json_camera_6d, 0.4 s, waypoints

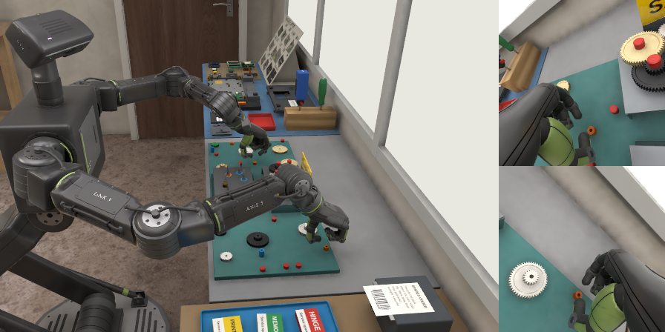R 184 185 1070, -3 87 49, 96 -11 25, 12, tips 17 28 106, 17 65 108, 6 44 75, -10 40 66, -22 39 60. L 19 -29 1434, -1 87 49, -86 25 -45, 11, tips 17 -28 106, 18 -65 108, 6 -43 74, -10 -40 66, -22 -39 59. Base. Camera 715, 2 -87 -49
{"right": {"position": [0.184, 0.185, 1.070], "rotation": [-0.269, -0.482, 0.834, 0.963, -0.111, 0.247], "gripper": 0.012, "thumb": [0.017, 0.028, 0.106], "index": [0.017, 0.065, 0.108], "middle": [0.006, 0.044, 0.075], "ring": [-0.010, 0.040, 0.066], "little": [-0.022, 0.039, 0.060]}, "left": {"position": [0.019, -0.029, 1.434], "rotation": [0.517, 0.420, -0.746, -0.856, 0.246, -0.455], "gripper": 0.011, "thumb": [0.017, -0.028, 0.106], "index": [0.018, -0.065, 0.108], "middle": [0.006, -0.043, 0.074], "ring": [-0.010, -0.040, 0.066], "little": [-0.022, -0.039, 0.059]}, "base": [0.000, 0.000, 0.000]}

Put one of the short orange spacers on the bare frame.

{"right": {"position": [0.185, 0.186, 1.071], "rotation": [-0.269, -0.482, 0.834, 0.963, -0.110, 0.247], "gripper": 0.012, "thumb": [0.017, 0.028, 0.105], "index": [0.017, 0.066, 0.108], "middle": [0.006, 0.043, 0.075], "ring": [-0.010, 0.040, 0.066], "little": [-0.021, 0.039, 0.059]}, "left": {"position": [0.016, -0.024, 1.435], "rotation": [0.584, 0.402, -0.705, -0.811, 0.276, -0.515], "gripper": 0.011, "thumb": [0.017, -0.027, 0.107], "index": [0.017, -0.066, 0.107], "middle": [0.006, -0.043, 0.074], "ring": [-0.010, -0.040, 0.066], "little": [-0.022, -0.039, 0.060]}, "base": [0.000, 0.000, 0.000]}
